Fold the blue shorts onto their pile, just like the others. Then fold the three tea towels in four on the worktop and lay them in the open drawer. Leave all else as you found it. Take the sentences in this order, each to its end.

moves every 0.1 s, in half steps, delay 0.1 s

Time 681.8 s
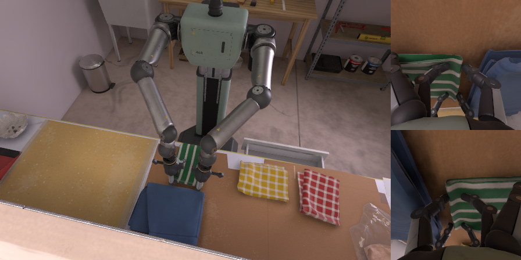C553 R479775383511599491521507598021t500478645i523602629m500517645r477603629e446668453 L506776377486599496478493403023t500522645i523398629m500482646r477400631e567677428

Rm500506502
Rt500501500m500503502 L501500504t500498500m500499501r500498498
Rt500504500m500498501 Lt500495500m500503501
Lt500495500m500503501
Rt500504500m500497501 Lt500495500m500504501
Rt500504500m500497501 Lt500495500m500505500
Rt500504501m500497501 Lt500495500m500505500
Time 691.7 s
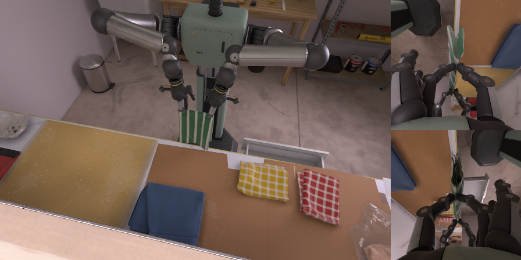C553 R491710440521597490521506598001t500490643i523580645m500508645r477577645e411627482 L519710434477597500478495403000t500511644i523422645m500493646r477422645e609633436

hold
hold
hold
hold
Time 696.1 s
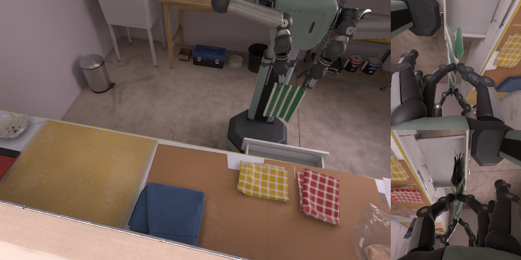C553 R612710484521597490520506598001t500490643i523580645m500508645r477577645e531627526 L640710479477597500479495402000t500511644i523422645m500493646r477422645e730633482

hold
hold
hold
hold
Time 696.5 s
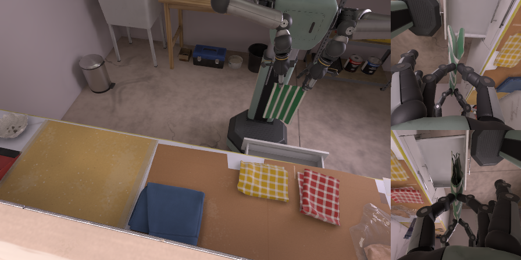C553 R611710484521597490520506598001t500490643i523580645m500508645r477577645e531627526 L640710479477597500479495402000t500511644i523422645m500493646r477422645e730633482

R501502502 L501502502
R501510502e501514498 L501510502e499514498
R501520502e502524499 L501520502e500524500
R501526502e500530500 L501526502e498530501
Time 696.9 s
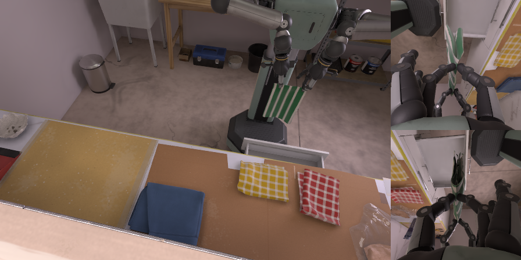C553 R611712484521597490520506598001t500490643i523580645m500508645r477577645e531630525 L640712479477597500479495402000t500511644i523422645m500493646r477422645e730636482

R501532502e500536500 L501532502e498534499
R501540504e499542498 L501540504e498542499
R501546504e501546496 L501546504e499548496
R501548502e501546496 L501548502e499548496
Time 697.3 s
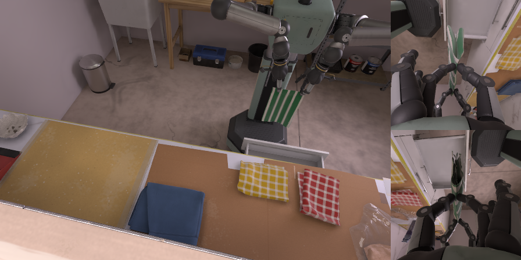C553 R612721484521597490520506598001t500490643i523580645m500508645r477577645e531638525 L640721479477597500479495402000t500511644i523422645m500493646r477422645e730645481

R500544500e501544498 L501544502e498544499
R501542502e499546498 L501542502e498544499
R499540504e499544498 L499540502e498544499
R499536502e500540500 L499536502e498540499
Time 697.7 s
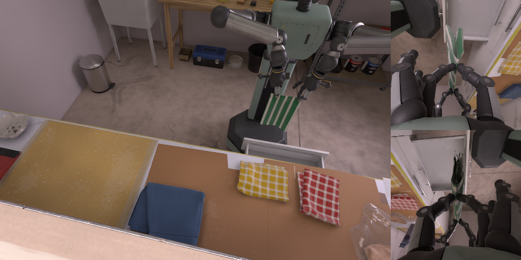C553 R612730484521597490520506598001t500490643i523580645m500508645r477577645e531646525 L640730478477597500479495402000t500511644i523422645m500493646r477422645e730652481

R501538502e502540499 L501538502e500542500
R501540502e501544498 L501540502e500544500
R501542502e501546498 L501544504e499544498
R501538502e501542498 L501540502e499542498
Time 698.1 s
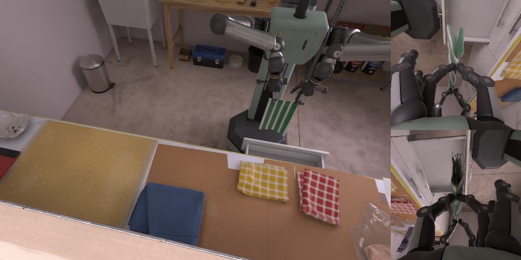C553 R611740484521597490520506598001t500490643i523580645m500508645r477577645e531657525 L640740478477597500479495402000t500511644i523422645m500493646r477422645e729663481

R501536502e501540498 L501538502e499540498
R501532502e502538499 L501532502e500538500
R501536502e502540499 L501534502e498540501
R501542504e501544498 L501540502e498544499
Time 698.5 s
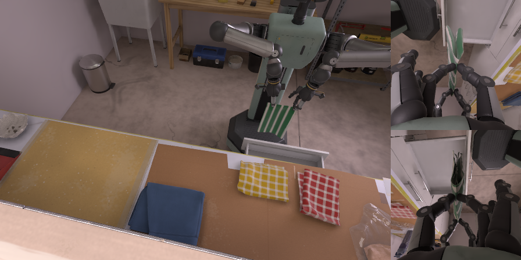C553 R611747484521597490520506598001t500490643i523580645m500508645r477577645e531663525 L640748478477597500479495402000t500511644i523422645m500493646r477422645e730670481

R501540502e501542498 L501540502e498542499
R501536502e500540500 L501538502e500540500
R501538502e500542500 L501538504e500542500
R501540502e499544498 L501540504e498544499
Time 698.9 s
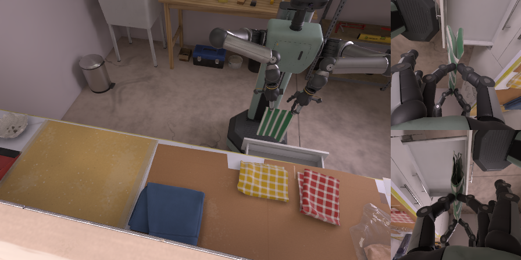C553 R611758484521597490520506598001t500490643i523580645m500508645r477577645e531675525 L640758478477597500479495402000t500511644i523422645m500493646r477422645e730681481

R501540502e501542498 L499540502e498542499
R501540502e501542498 L499540502e498542499
R501540502e499542498 L501540502e499542498
R501536502e499540498 L501536502e500540500
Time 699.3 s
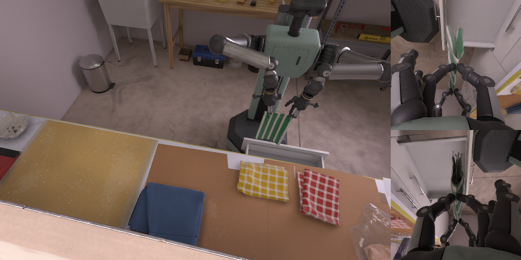C553 R611767484521597490520506598001t500490643i523580645m500508645r477577645e531684525 L640767479477597500479495402000t500511644i523422645m500493646r477422645e729690481

R501536502e500540500 L501536502e500540500
R501538502e500542500 L501538502e500542500
R501540502e500542500 L501540502e499544498
R501540502e499542498 L501540502e499542498
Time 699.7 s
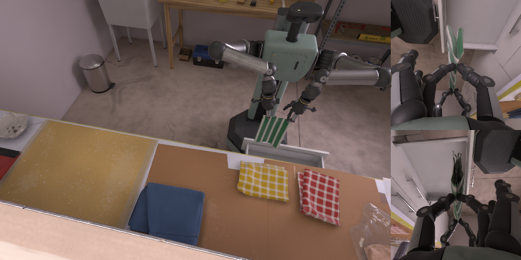C553 R611774484521597490520506598001t500490643i523580645m500508645r477577645e531690525 L640774479477597500479495402000t500511644i523422645m500493646r477422645e730697481

R501538502e499540498 L501538502e499540498
R501530502e500536500 L501532502e498536501
R501524502e501534504 L501524502e499534502
R501516502e501524502 L501514502e499524502
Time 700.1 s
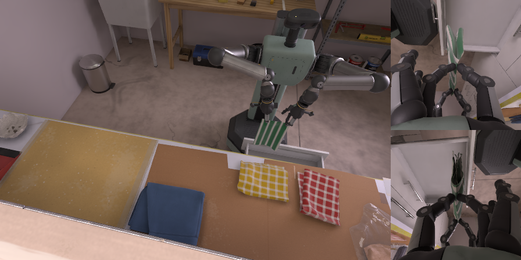C553 R612783484521597490520506598001t500490643i523580645m500508645r477577645e531700525 L640784479477597500479495402000t500511644i523422645m500493646r477422645e730707481

R499508502 L501508502
hold
R501502504
hold
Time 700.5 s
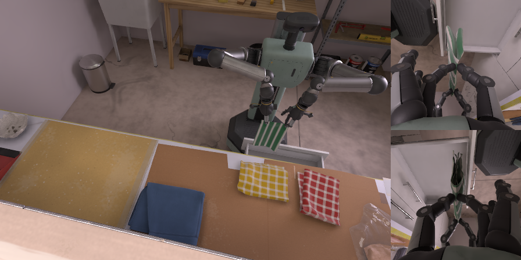C553 R611785484521597490520506598001t500490643i523580645m500508645r477577645e531702526 L640785479477597500479495402000t500511644i523422645m500493646r477422645e730708482

hold
hold
hold
hold
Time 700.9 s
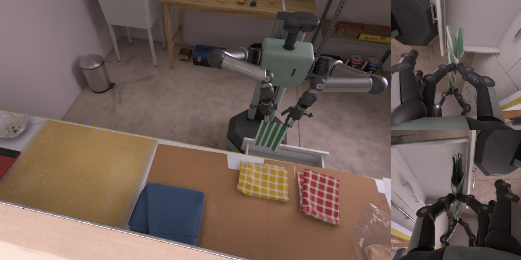C553 R611785484521597490520506598001t500490643i523580645m500508645r477577645e531702526 L640785479477597500479495402000t500511644i523422645m500493646r477422645e730708481

hold
hold
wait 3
R501502510502500499500 L501500510502500499500
R503504518504500499500 L503504518504500501500
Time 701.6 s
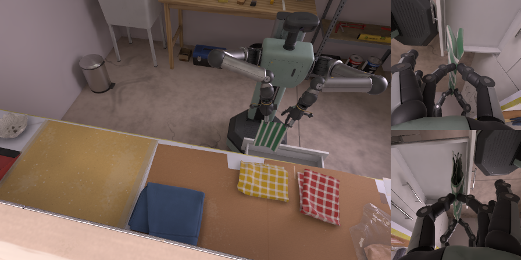C553 R612785484521597490520506598001t500490643i523580645m500508645r477577645e531702526 L640785479477597500479495402000t500511644i523422645m500493646r477422645e730708481

R506508527507500496500 L506510527506500500500
R509512537509502495500 L507514538511500501500
R509516543511502495500 L508514541513500500500
R509516545511500495500 L509516543513500500500
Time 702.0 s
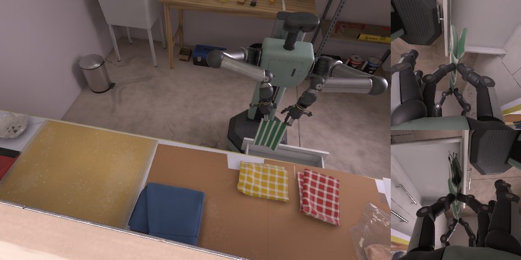C553 R613788491524597496521499598001t500490643i523580645m500508645r477577645e529705526 L641788485477597506479502402000t500511644i523422645m500493647r477422645e732711481

R507516546511500495500 L507516546513500500500
R507516546511500495500 L509516545511500501500
R509518545511500495500 L509516543511500501500
R509518545509500495500 L509520545510500499500
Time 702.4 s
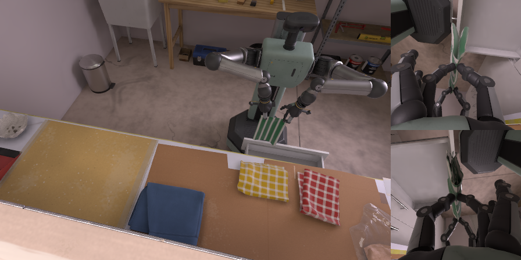C553 R614791500527596503521491597001t500490643i523580645m500508645r477577645e527708526 L642791494477596514479509403000t500511644i523422645m500493647r477422645e733714481

R509518545510500497500e494510502 L507520546510500499500e501510498
R507518546510500497500 L507518546508500500500
R509518543508500498500 L509518543508500500500
R507518540508500498500 L507518540508500500500
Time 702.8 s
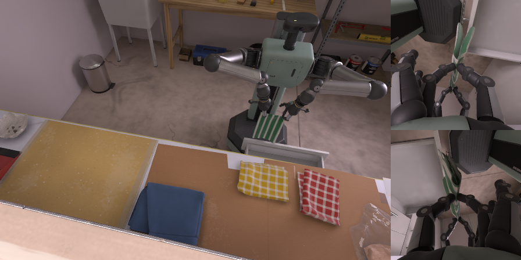C553 R616795510529595510521484596001t500490643i523580645m500508645r477577645e526710526 L644796503477595521479516403000t500511644i523422645m500493647r477422645e734717480

R505514532505500496500 L505514530506500500500
R502508522503500497500 L504508522504500499500
R501502512502500499500
R501500504 L502500506
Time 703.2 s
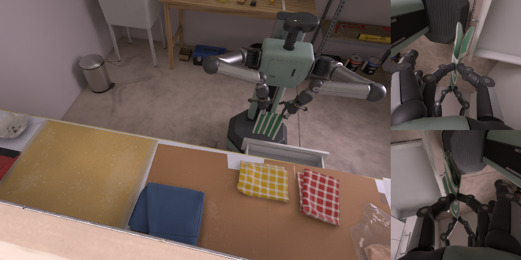C553 R617799517531594514521479596001t500490643i523580645m500508645r477577645e524714526 L645799511478594525479521404000t500511644i523422645m500493647r477422645e734720480

hold
hold
hold
hold
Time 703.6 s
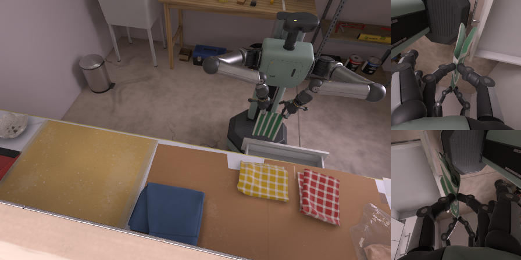C553 R618799517531594514521479596001t500490643i523580645m500508645r477577645e525714526 L646799511478594525479521404000t500511644i523422645m500493647r477422645e734720480

hold
hold
hold
R501500502 L500500500
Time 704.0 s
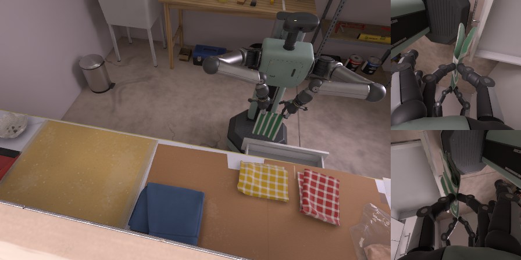C553 R617799517531594514521479596001t500490643i523580645m500508645r477577645e525714526 L646799511478594525479521404000t500511644i523422645m500493647r477422645e734720480

R501510502e500510500 L500510500e500512500
R501528502e500526500 L501528502e500530500
R501540502e500542500 L499540502e500542500
R501546502e500548500 L501546502e500548500
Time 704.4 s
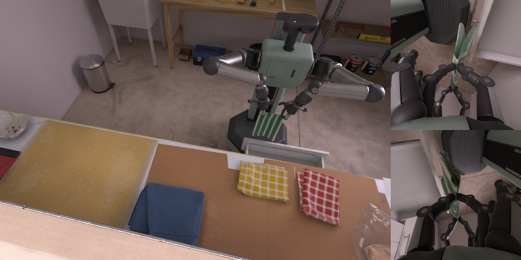C553 R618802517531594514521479596001t500490643i523580645m500508645r477577645e525716526 L646802511478594525479521404000t500511644i523422645m500493647r477422645e734723480

R501542502e500546500 L501542502e502546499
R501532502e499536502 L501532502e502536501
R501514502e498520501 L501514502
Re499508498
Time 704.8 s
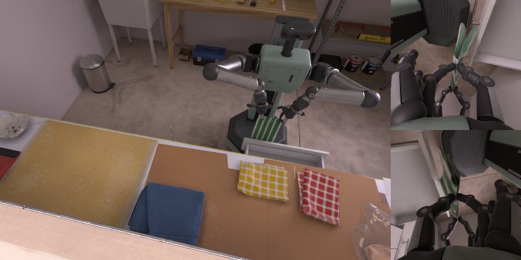C553 R618812517531594514521479596001t500490643i523580645m500508645r477577645e525726526 L645811511478594525479521404000t500511644i523422645m500493647r477422645e734733480

hold
hold
R500500500
hold
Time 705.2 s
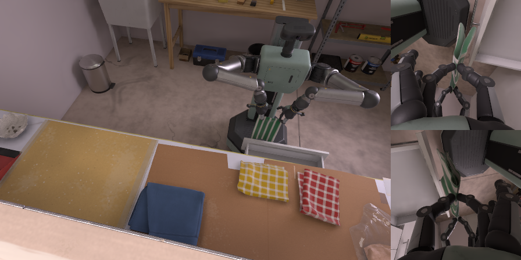C553 R618812517531594514521479596001t500490643i523580645m500508645r477577645e525727526 L645812511478594525479521404000t500511644i523422645m500493647r477422645e734733480

hold
hold
hold
hold
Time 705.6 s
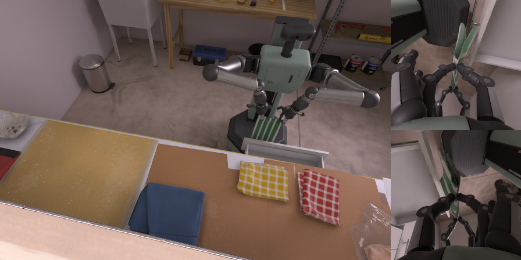C553 R618812517531594514521479596001t500490643i523580645m500508645r477577645e525727526 L645812511478594525479521404000t500511644i523422645m500493647r477422645e734733480

hold
hold
hold
hold
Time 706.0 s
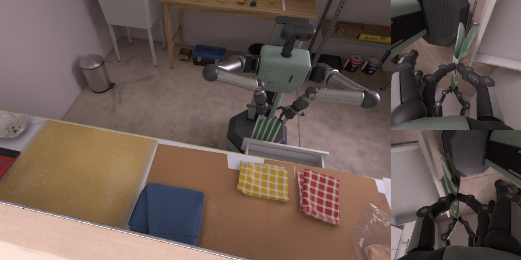C553 R618812517531594514521479596001t500490643i523580645m500508645r477577645e525727526 L645812511478594525479521404000t500511644i523422645m500493647r477422645e734733480

hold
hold
R499500496 L499500496
R497500490 L497500488
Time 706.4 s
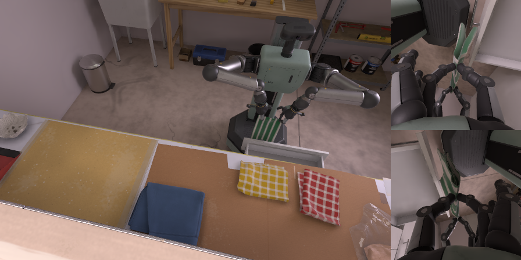C553 R618812517531594514521479596001t500490643i523580645m500508645r477577645e525727526 L645812511478594525479521404000t500511644i523422645m500493647r477422645e734733480

R497500482498502501500 L497500482
R496500478 L498500478498500501500
R495500474498500501500 L497502474496500501500
R495502468496500501500 L495502468
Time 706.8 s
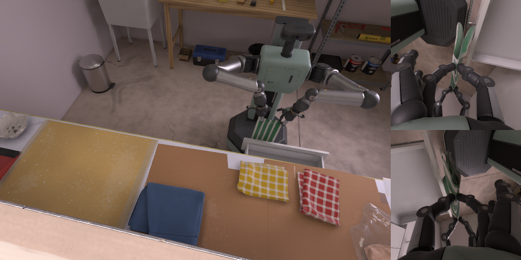C553 R617812512531594513521480596001t500490643i523580645m500508645r477577645e525727526 L645812506477594525479520404000t500511644i523422645m500493647r477422645e734733480

R493504462496500501500 L493502462498500501500
R491504457496500501500e507496494 L491504457496500501500
R492504452494500502500e510492493 L490504453494500502500
R491504448493500504500 L491506448492500500500
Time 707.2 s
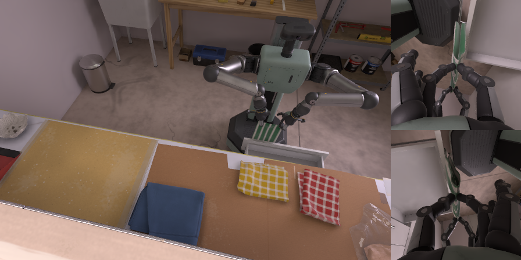C553 R615813503530595510521483596001t500490643i523580645m500508645r477577645e526727524 L643813497477595523479518404000t500511644i523422645m500493647r477422645e733734479

R491508446491500505500 L492508446489500499500
R491510446491500505500 L491510446489500499500
R491512448491500505500 L489510449489500499500
R491512448491500505500 L491512448489500499500e484496494
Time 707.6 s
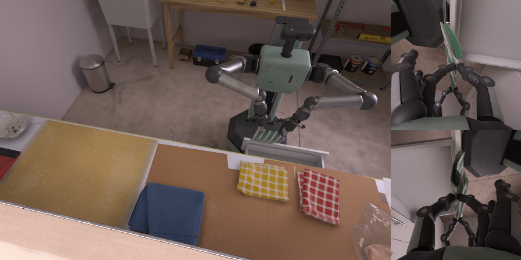C553 R613815491527596505522489597001t500490643i523580645m500508645r477577645e529727522 L641815485477596516479511403000t500511644i523422645m500493647r477422645e731734478

R490516451491500505500 L492516450489500499500e484496494
R490518451491500505500 L490518451490500501500
R490522453491500505500 L488524453492500500500
R491526455491500505500 L489528455491500498500
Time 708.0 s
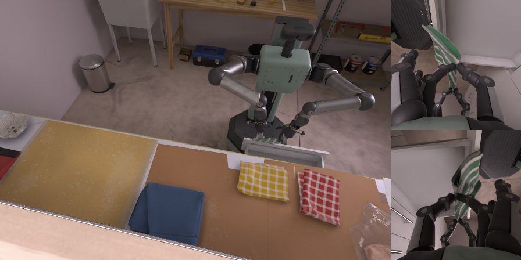C553 R610820478523597498522496598001t500490643i523580645m500508645r477577645e533728517 L638820472478597509478504402000t500511644i523422645m500493646r477422645e726734476

R489532455491500505500 L491530455489500499500
R490534457491500505500 L490532457490500501500
R492534459491500505500e518512482 L490534459490500501500
R493536460493500504500 L493536460491500498500
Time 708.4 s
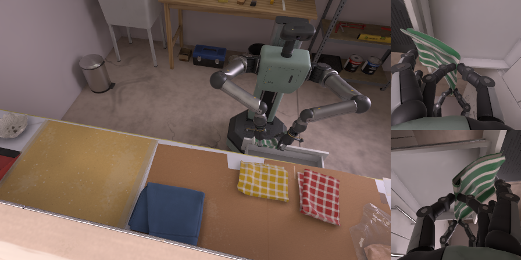C553 R608827469521598493522502598001t500490643i523580645m500508645r477577645e535731515 L636827463478597503478498402000t500511644i523422645m500493646r477422645e723737475

R491536461492500502500 L493536460492500500500
R489538464 L491540463
R492540467496502501500 L492540467496498501500
R492542467494502502500 L492542467494498502500
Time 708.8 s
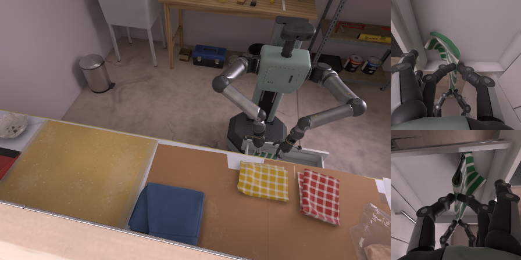C553 R606837459519598489522507597001t500490643i523580645m500508645r477577645e539736510 L634837453478598499478494403000t500511644i523422645m500493646r477422645e718743473

R493544469 L493544469494500502500
R493544469496500501500 L493544469
R492542467494500500500 L493542469496500501500e478520496
R492542467e519526486 L494542466
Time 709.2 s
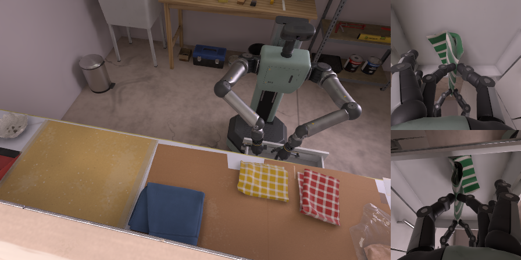C553 R605845453518597487522509597001t500490643i523580645m500508645r477577645e541741508 L633845447477597496478491403000t500511644i523422645m500493646r477422645e715747472

R492542467498500501500 L492540465496500501500
R494540466496500501500 L492540465496500501500
R493544469 L495546468
R492540467 L492540467496500501500
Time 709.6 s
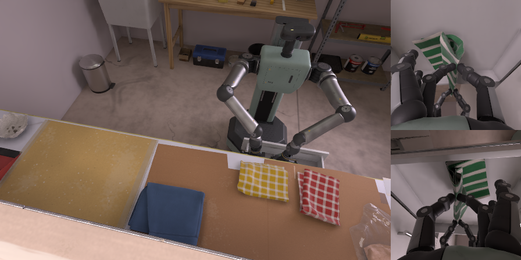C553 R603855445518597485522511597001t500490643i523580645m500508645r477577645e546747505 L631855439477597495478489403000t500511644i523422645m500493646r477422645e710752471

R493538471 L493538471498500499500
R492536473501500502500 L494534473
R495532476 L496530478501500498500
R496528480502500501500 L497528482
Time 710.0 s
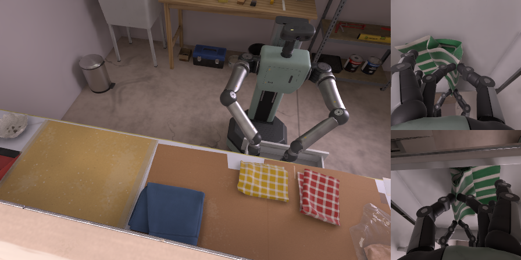C553 R601864438518597485522511597001t500490643i523580645m500508645r477577645e551754502 L629864432478597494478489403000t500511644i523422645m500493646r477422645e703758471

R495522485 L497524484502498499500
R497518488 L498518486502498499500
R498514492501500502500 L497514490
R498510494 L498510494499500498500
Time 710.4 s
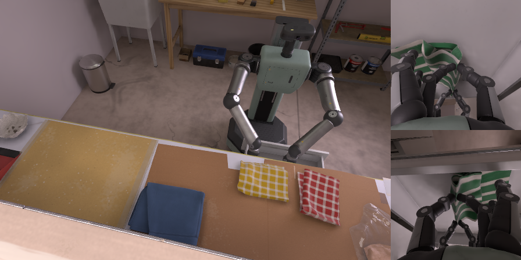C553 R601869434517598486522510597001t500490643i523580645m500508645r477577645e556758501 L629869428479598496479491403000t500511644i523422645m500493646r477422645e697762471

R499504496500500500500 L499504498
R500500500
L501498502
hold
hold
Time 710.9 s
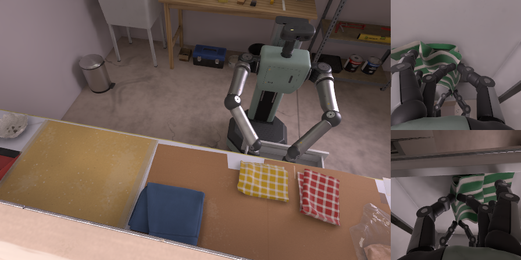C553 R601870434517598487522509597001t500490643i523580645m500508645r477577645e558760500 L628870428479598496479491403000t500511644i523422645m500493646r477422645e695763472

hold
R499492504 L501492504
R500484506 L502486506
R502478508502500499500 L502478508
R503474512 L503474510
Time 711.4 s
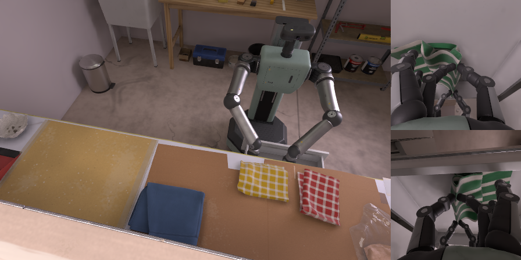C553 R601868434517598487522509597001t500490643i523580645m500508645r477577645e557759500 L629869428479598496479491403000t500511644i523422645m500493646r477422645e696762472

R504468513 L504468513502500501500
R505464515 L505464515
R503460518499500498500 L503456518
R504454520501500498500 L506454521
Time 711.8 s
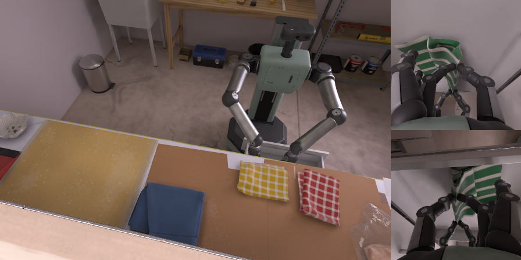C553 R601862437517598488522508597001t500490643i523580645m500508645r477577645e554754501 L629862431479598497479492403000t500511644i523422645m500493646r477422645e700758471

R505450524 L505450524502502501500
R507444525e486462508 L505446526
R508442529501500498500e481460512 L507444529
R507442531 L507442531502500501500
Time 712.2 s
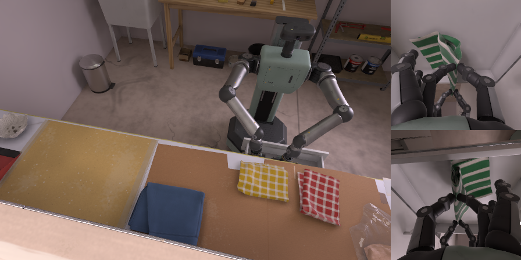C553 R603850442518598488522508597001t500490643i523580645m500508645r477577645e549747504 L630850436478598498478493403000t500511644i523422645m500493646r477422645e706752471

R507444531 L507442531
R507444531502500499500 L508442533
R508442533504500499500 L508442533502500499500
R508442535 L508444535504500501500
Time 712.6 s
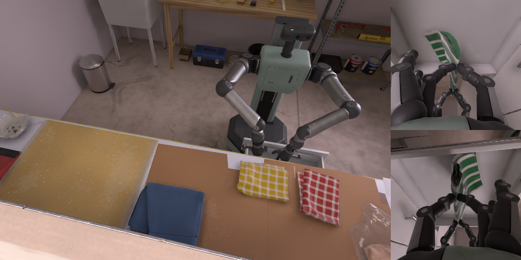C553 R604838449519598489522506597001t500490643i523580645m500508645r477577645e544739507 L632838443478597499478494403000t500511644i523422645m500493646r477422645e713745472

R509444537501498498500 L509444537
R509446539 L509444537e521468508
R509446539501500498500 L509446539502500499500e519468509
R509446539504500499500 L508448541504500499500e519470509
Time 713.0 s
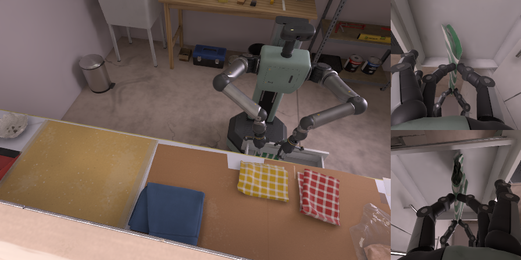C553 R606825458521597490522505597001t500490643i523580645m500508645r477577645e538731512 L634825452477597500478495403000t500511644i523422645m500493646r477422645e719736474

R510446541506500498500 L510448541506500500500
R510448541505500496500 L510448541506500500500
R512446542505500496500 L510446543506500500500
R511444545508500498500e493470519 L510442543506500500500
